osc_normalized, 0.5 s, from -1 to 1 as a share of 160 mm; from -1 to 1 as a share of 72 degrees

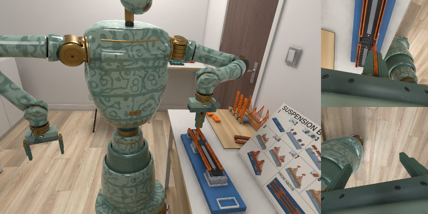R 152 -398 790, 0 0 -100, 0 -100 0, 110. L 358 222 935, -1 0 -100, -26 -97 1, 6. Base. Camera 965 -249 1376, -81 38 -44, 40 92 5

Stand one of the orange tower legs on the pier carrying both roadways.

[0.000, 0.000, 0.000, 0.000, 0.000, 0.000, -1.00, 0.004, 0.000, -0.069, 0.000, 0.000, 0.000, 0.88, 0.000, 0.000, 0.000]
